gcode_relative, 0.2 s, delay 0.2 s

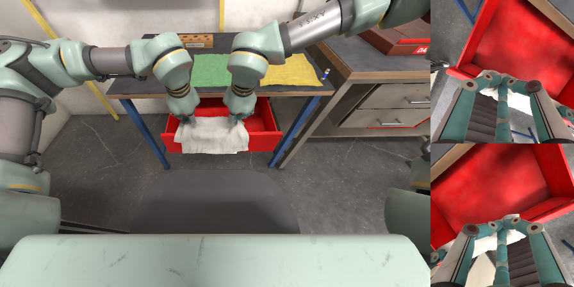R 469 -83 810, 26 0 -97, -83 -50 -23, 0, tips 0 -8 144, 10 4 143, -5 2 144. L 468 79 811, 26 0 -97, 84 -50 23, 1, tips 0 8 145, 11 -5 145, -5 -2 144. Base. Head 0 55. Camera 97 -17 1189, 57 1 -82, 0 -100 -1

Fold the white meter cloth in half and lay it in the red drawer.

T1 G91 G1 X10.6 Y0.1 Z-11.0 A0.4 B-1.8 C0.0 S0.0
T2 G91 G1 X10.8 Y0.6 Z-10.4 A0.0 B-1.7 C0.0 S0.0
